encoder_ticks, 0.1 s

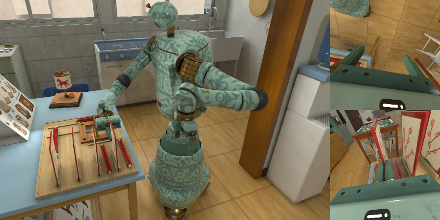R joints 60 -5 -72 62 -79 34 -78, 484 260 112, 2 97 -25, 100 -1 1, 3. L joints 119 122 -102 134 129 -123 55, 239 486 176, 1 -1 -100, 0 100 -1, 110. Torso joints 269. Base. Camera 581 1118 717, -33 -81 -48, -93 37 2
2734,1987,1230,2756,1144,2438,1163,3,3404,3435,891,3571,3517,645,2679,110,269,0,0,2048

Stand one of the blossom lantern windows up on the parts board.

2738,1986,1225,2755,1141,2437,1175,26,3404,3436,890,3571,3517,645,2678,110,269,0,0,2048
